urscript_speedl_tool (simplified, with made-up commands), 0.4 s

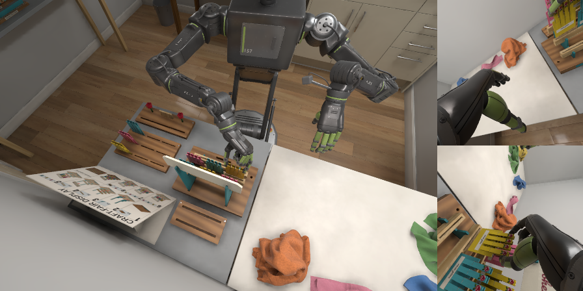R 37 653 261, -25 77 -59, 93 1 -37, 33, tips 15 14 124, 15 78 126, 7 45 63, -10 43 56, -22 42 51. L 326 641 374, 0 100 0, 21 0 98, 96, tips 15 12 123, 21 -106 124, 4 -106 125, -13 -107 122, -28 -104 102. Base. Camera 876, -3 88 47, 100 3 0

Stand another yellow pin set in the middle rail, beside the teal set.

right: speedl(in_tool([0.001, 0.001, 0.003, -0.01, -0.01, 0.01]), a=5)
right: rq_move(208)
right: set_thumb([0.000, 0.000, 0.000])
right: set_index([0.000, 0.000, 0.000])
right: set_middle([0.000, 0.000, 0.000])
right: set_ring([0.000, 0.000, 0.000])
right: set_little([0.000, 0.000, 0.000])
left: speedl(in_tool([0.001, 0.001, 0.000, 0.00, 0.00, 0.00]), a=5)
left: rq_move(0)
left: set_thumb([0.000, 0.000, 0.000])
left: set_index([0.000, 0.000, 0.000])
left: set_middle([0.000, 0.000, 0.000])
left: set_ring([0.000, 0.000, 0.000])
left: set_little([0.000, 0.000, 0.000])
set_base([0.000, 0.000, 0.000])
